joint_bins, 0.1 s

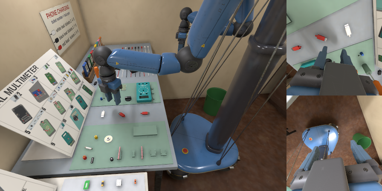R joints 10 -26 131 0 -105 -10, 265 -250 99, 0 0 -100, 0 -100 0, 94. L joints 18 10 90 0 -100 62, 480 347 64, 0 -1 -100, 99 -16 0, 42. Torso joints 757. Base. Camera 153 751 509, 30 -70 -65, -93 -36 -4

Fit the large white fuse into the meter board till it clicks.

128 128 128 128 128 128 254 141 135 119 130 130 123 113 128 128 128 128
